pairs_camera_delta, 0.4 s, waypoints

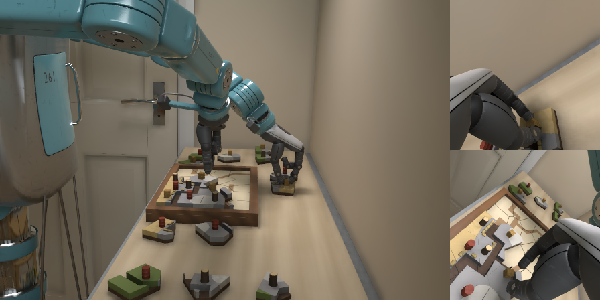R -33 31 967, -2 97 24, 12 -24 96, 11, tips 15 29 125, 15 65 125, 6 44 74. L 149 69 1110, -1 97 25, -98 3 -18, 2, tips 15 -33 124, 16 -58 126, 7 -44 74. Base. Camera 377, 2 -97 -24

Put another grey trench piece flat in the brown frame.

R: position x=+0 y=+0 z=+0 grip=+1 thumb thumb_x=+0 thumb_y=+0 thumb_z=+0 index index_x=+0 index_y=+0 index_z=+0 middle middle_x=+0 middle_y=+0 middle_z=+0 | L: position x=+0 y=-9 z=-2 grip=-2 thumb thumb_x=+0 thumb_y=-4 thumb_z=-1 index index_x=+0 index_y=+5 index_z=-2 middle middle_x=+0 middle_y=+0 middle_z=-3
